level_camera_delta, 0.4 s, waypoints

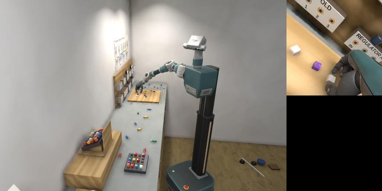R -53 830 2098, -3 100 0, -100 -3 8, 16, tips 15 24 124, 15 68 126, 7 43 74, -10 41 65, -22 39 59. Base. Camera 866, 0 39 92, 100 0 0

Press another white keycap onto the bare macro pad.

R499498499500500500500t500500500i500500500m500500501r500500500l500500500 B500500500
